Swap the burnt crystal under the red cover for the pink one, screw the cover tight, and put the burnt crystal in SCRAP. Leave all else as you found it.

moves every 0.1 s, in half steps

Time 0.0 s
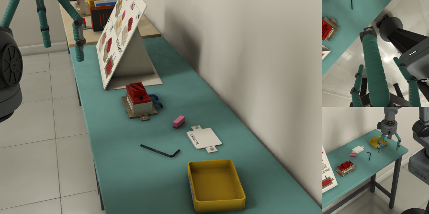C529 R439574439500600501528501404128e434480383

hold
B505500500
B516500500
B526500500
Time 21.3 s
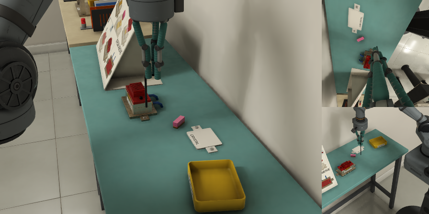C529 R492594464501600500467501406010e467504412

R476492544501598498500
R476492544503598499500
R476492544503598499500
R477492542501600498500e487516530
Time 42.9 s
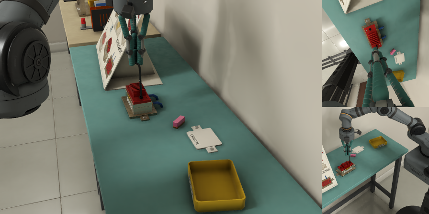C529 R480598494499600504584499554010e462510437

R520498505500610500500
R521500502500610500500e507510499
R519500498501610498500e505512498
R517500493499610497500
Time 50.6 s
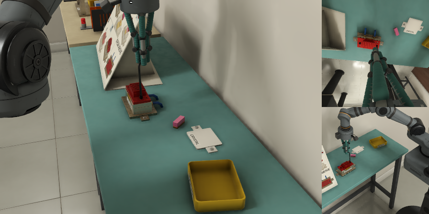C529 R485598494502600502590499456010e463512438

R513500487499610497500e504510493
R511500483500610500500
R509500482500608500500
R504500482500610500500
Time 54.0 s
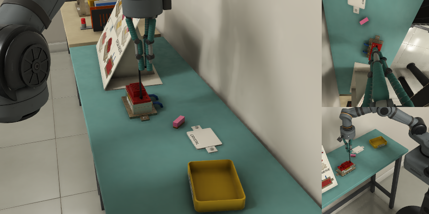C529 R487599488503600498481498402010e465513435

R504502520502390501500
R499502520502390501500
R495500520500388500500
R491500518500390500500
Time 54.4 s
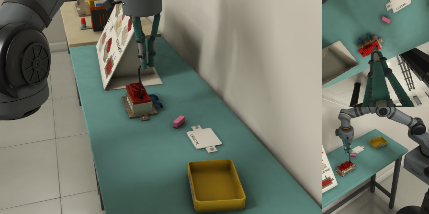C529 R487599492503600500560498420010e464514437

R487500516502390501500
R486500511501388503500
R484500510501388503500
R482500504499390502500
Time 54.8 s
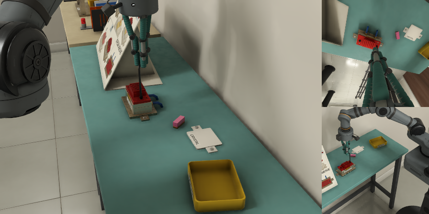C529 R484599494501600502600499492010e463512438

R479500501500390500500
R479500496502390501500e495496493
R481500493501388503500e497498492
R486500488499390502500e497496492
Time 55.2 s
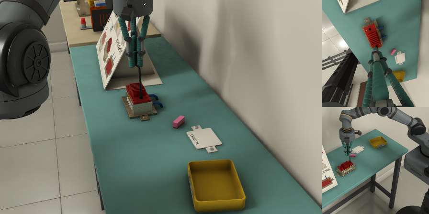C529 R479599493499600503572499569010e462511437

R487500487499390502500
R490500484499388502500
R494500481500390500500
R497500483500398500500
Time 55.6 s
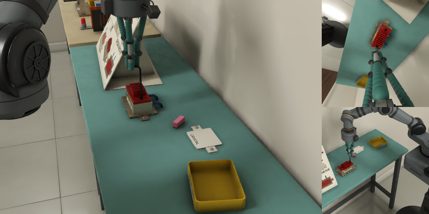C529 R477599490497600501498499600010e461509435

R500500482500410500500
R502500487500430500500
R503500490498450499500
R502500496498472499500
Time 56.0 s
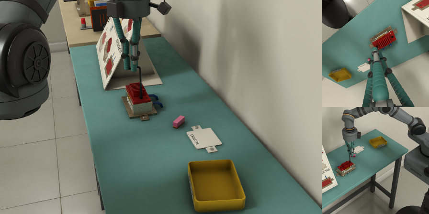C529 R478599487497600499452499588010e461508434

hold
hold
R500494500502508501500
R499488502502518501500
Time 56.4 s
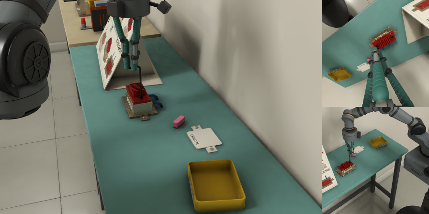C529 R478598487497600500454499589010e461508434

R499490506500534500500
R497496510500550500500
R498500513500570500500
R501500516501588498500e500512504
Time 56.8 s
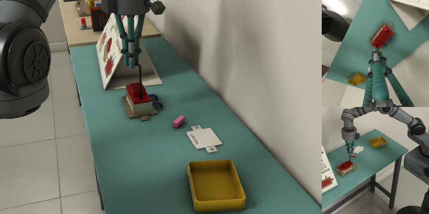C529 R478598490497600501497499600010e461507435

R504500518501600498500
R507500517500606500500
R512500517500608500500
R515500514500610500500
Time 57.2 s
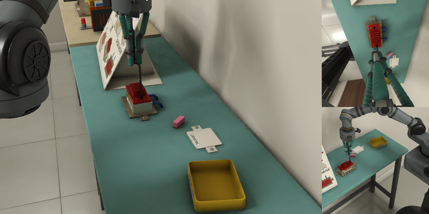C529 R479598493499600503570499571010e462510437

R515500510500610500500
R517500506501608498500
R519500503499610497500
R519500498500610500500e508512502
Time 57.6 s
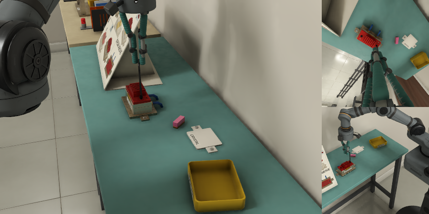C529 R483597494501600502600499496010e462511438

R519500494500610500500e510514498
R519500489500610500500
R515498487501608498500
R512500486501608498500
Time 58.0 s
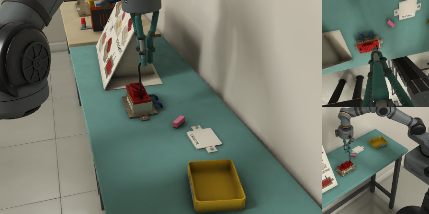C529 R487597492503600501565499424010e464513437

R508500484498610499500
R504500482500610500500
R500500482500610500500
R496500480500610500500
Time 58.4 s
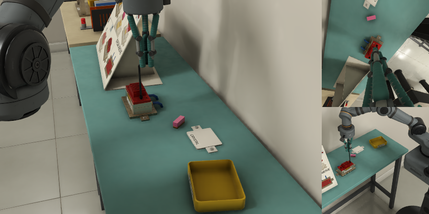C529 R488598488502600499487499401010e465512435

R492500480498610499500e499502488
R488500483498610499500e498504490
R487500487498610499500e497506487
R485500490500608500500
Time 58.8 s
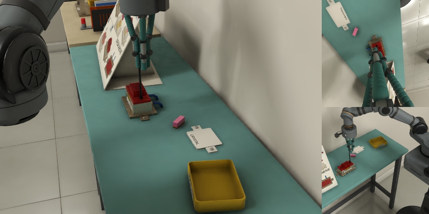C529 R485598485501600497418499443010e464513433

R483500494500600500500
R484500496500588500500
R487500500500570500500
R491500500500550500500
